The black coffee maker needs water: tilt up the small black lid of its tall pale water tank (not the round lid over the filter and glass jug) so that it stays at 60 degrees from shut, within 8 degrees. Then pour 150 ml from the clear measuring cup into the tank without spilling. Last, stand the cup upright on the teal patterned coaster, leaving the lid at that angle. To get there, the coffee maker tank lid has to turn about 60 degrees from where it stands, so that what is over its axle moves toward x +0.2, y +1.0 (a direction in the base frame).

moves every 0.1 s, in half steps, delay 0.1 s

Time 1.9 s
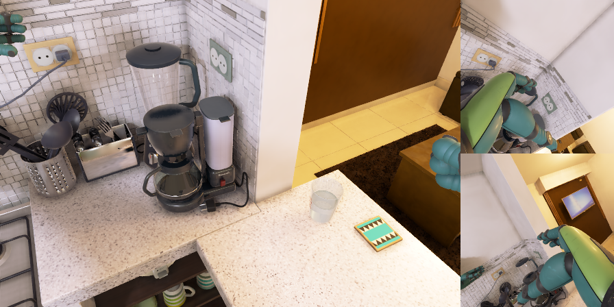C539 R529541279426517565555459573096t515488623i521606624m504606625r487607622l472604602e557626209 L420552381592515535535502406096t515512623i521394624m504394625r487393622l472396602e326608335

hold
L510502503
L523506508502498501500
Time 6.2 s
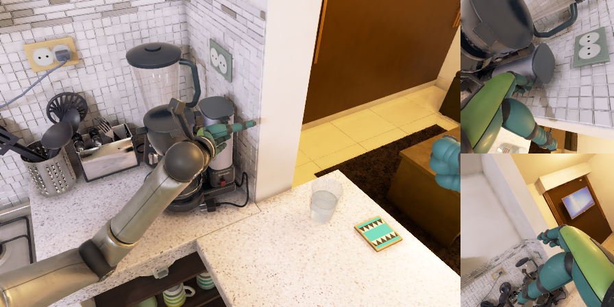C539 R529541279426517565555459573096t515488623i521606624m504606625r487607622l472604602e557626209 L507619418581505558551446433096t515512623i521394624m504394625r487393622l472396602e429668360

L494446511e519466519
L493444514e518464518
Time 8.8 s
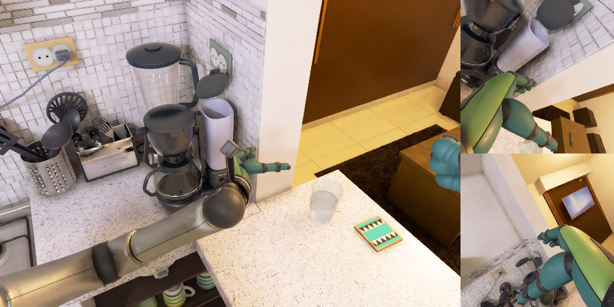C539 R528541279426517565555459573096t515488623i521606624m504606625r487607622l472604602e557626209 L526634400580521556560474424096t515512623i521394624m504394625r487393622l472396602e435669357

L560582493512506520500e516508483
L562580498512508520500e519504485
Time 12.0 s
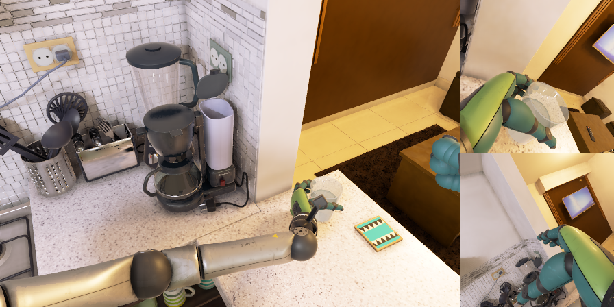C539 R529541279426517565555459573096t515488623i521606624m504606625r487607622l472604602e557626209 L567674412579532553555500417090t515509624i521404625m504403625r488403622l472402605e462658345

L502500501i500505500m500505500r500505500
Li501500500m500505500r500505500l501502501
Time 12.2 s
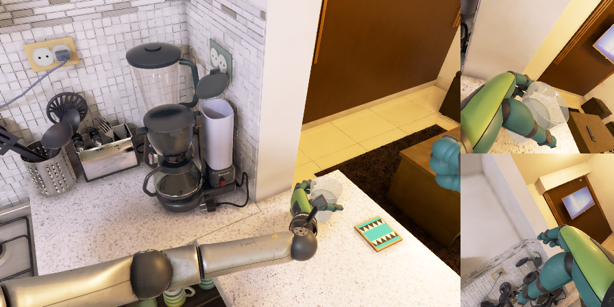C539 R529541279426517565555459573096t515488623i521606624m504606625r487607622l472604602e557626209 L567674412579532553555500417086t515508624i521408625m504407625r488407622l472403606e462658345

Lm500505500r500505500l501504501
Li500499500m500505500r500505500l500504502
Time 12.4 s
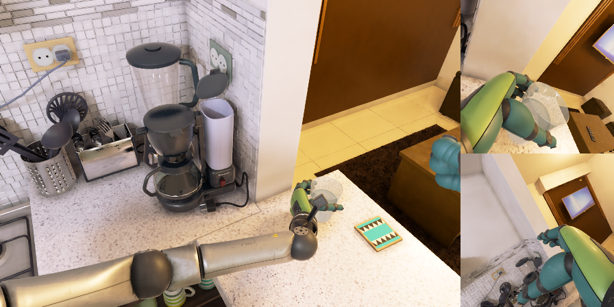C539 R529541279426517565555459573096t515488623i521606624m504606625r487607622l472604602e557626209 L567674413579532553555500417084t515509624i521409625m504411625r488410622l472404607e462658345

Lt500494501i500504500m500501500l500506502
Lt500484503i500509501m500502500l500507502
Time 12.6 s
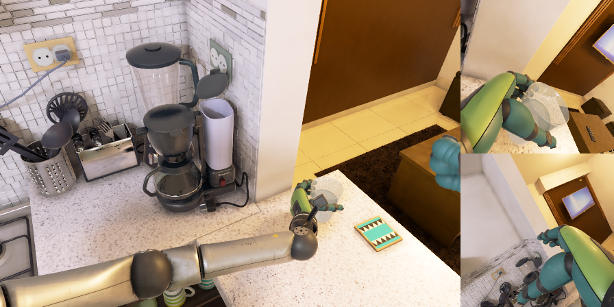C539 R529541279426517565555459573096t515488623i521606624m504606625r487607622l472604602e557626209 L567674412579532553555500417084t515509624i521408625m504412625r488414622l473407608e462658345

Lt501472502i500514500m500505499
Lt501467501i499517500m500509499r500501500
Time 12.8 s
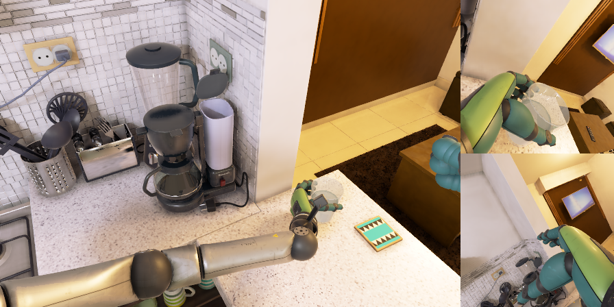C539 R529541279426517565555459573096t515488623i521606624m504606625r487607622l472604602e557626209 L567674412579532552555500417078t515504625i521411625m504413625r488415622l472411609e462658345

Lr500506500
Lt501471500i499520499m500511499l500501500
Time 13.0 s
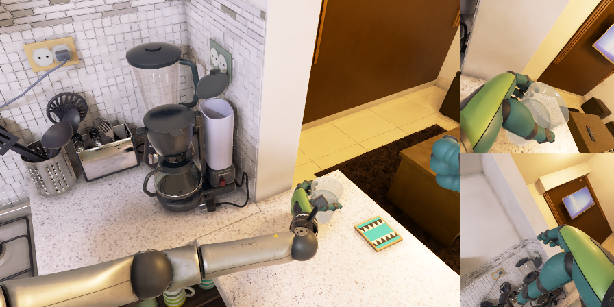C539 R529541279426517565555459573096t515488623i521606624m504606625r487607622l472604602e557626209 L567674412579532552555500417074t515500625i521411626m504412625r488414622l473414610e462658344

hold
hold
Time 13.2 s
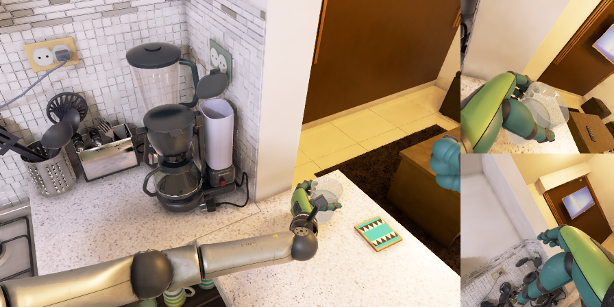C539 R529541279426517565555459573096t515488623i521606624m504606625r487607622l472604602e557626209 L567674412579532553555501417074t515500625i521411626m504412625r487415622l473414610e462658345

L497488501t500471500
L496474500498500499500
